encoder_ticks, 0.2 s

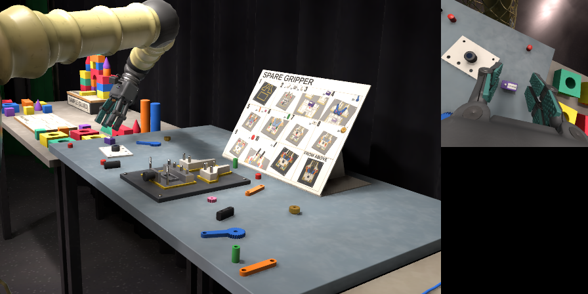R joints 98 -13 66 60 -39 -88 -120, 643 333 73, -56 -2 -83, -4 100 0, 56. Torso joints 616. Base. Camera -122 -1125 408, 63 73 -25, 76 -65 2
3165,1905,2798,2736,1606,1048,684,56,616,0,0,2048

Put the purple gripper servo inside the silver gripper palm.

3160,1908,2793,2744,1603,1057,684,56,616,0,0,2048
